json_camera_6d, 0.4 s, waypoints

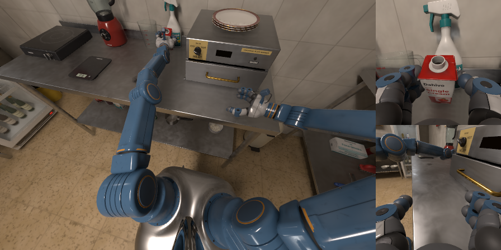R 212 -102 539, -81 -36 46, 56 -71 43, 85, tips 0 -55 116, 15 53 117, -15 53 117. L -131 -552 784, 5 -88 48, 100 6 0, 47, tips 0 37 116, 15 -34 117, -15 -32 117. Camera 494, 0 -52 -85
{"right": {"position": [0.212, -0.102, 0.539], "rotation": [-0.172, -0.609, -0.774, 0.562, -0.706, 0.431], "gripper": 0.085, "thumb": [0.000, -0.055, 0.116], "index": [0.015, 0.053, 0.117], "middle": [-0.015, 0.053, 0.117]}, "left": {"position": [-0.131, -0.552, 0.784], "rotation": [0.027, -0.476, -0.879, 0.998, 0.055, 0.001], "gripper": 0.047, "thumb": [0.000, 0.037, 0.116], "index": [0.015, -0.034, 0.117], "middle": [-0.015, -0.032, 0.117]}}

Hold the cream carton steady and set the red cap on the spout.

{"right": {"position": [0.212, -0.102, 0.539], "rotation": [-0.172, -0.609, -0.774, 0.562, -0.706, 0.431], "gripper": 0.086, "thumb": [0.000, -0.056, 0.116], "index": [0.015, 0.053, 0.117], "middle": [-0.015, 0.054, 0.117]}, "left": {"position": [-0.131, -0.551, 0.784], "rotation": [0.026, -0.474, -0.880, 0.998, 0.055, 0.000], "gripper": 0.033, "thumb": [0.000, 0.027, 0.113], "index": [0.014, -0.025, 0.114], "middle": [-0.014, -0.028, 0.117]}}
